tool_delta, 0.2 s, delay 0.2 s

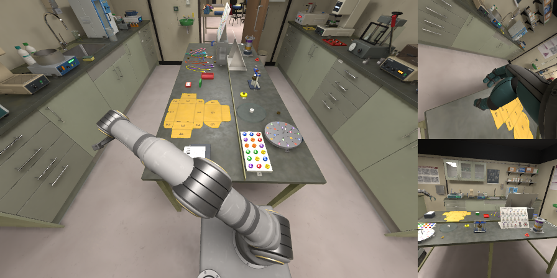R -337 454 372, -3 100 4, -55 -5 83, 40, tips 13 13 105, 20 66 105, 5 65 105. Base. Head 0 50. Camera 687, 0 77 64, 100 0 0

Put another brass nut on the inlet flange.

Rt500500500i500500500m500500500 B500626500
